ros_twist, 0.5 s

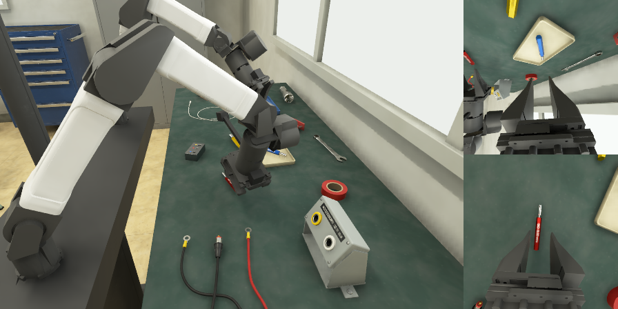R 427 -54 49, -12 40 -91, 94 34 3, 35. L 529 136 115, 46 -49 -74, 74 68 1, 28. Camera 358 -657 467, 9 85 -52, 99 -12 -2

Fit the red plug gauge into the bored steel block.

right_twist: {linear: {x: -0.002, y: 0.003, z: -0.003}, angular: {x: -0.02, y: 0.03, z: -0.01}}
right_gripper: {position: 0.033}
left_twist: {linear: {x: 0.000, y: 0.000, z: 0.000}, angular: {x: 0.00, y: 0.00, z: 0.00}}
left_gripper: {position: 0.027}
